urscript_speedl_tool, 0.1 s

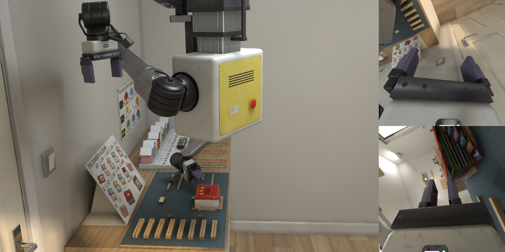R 23 766 1797, 56 22 -80, 0 97 26, 24. L -258 184 1221, 3 100 -1, -62 1 -78, 94. Base. Camera 855, -1 27 96, 100 3 0

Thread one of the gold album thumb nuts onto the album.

speedl(in_tool([-0.007, -0.081, -0.016, -0.27, -0.06, -1.12]), a=5) # right
rq_move(152) # right
speedl(in_tool([0.000, 0.000, 0.000, 0.00, 0.00, 0.00]), a=5) # left
rq_move(0) # left
set_base([0.000, 0.000, 0.00])
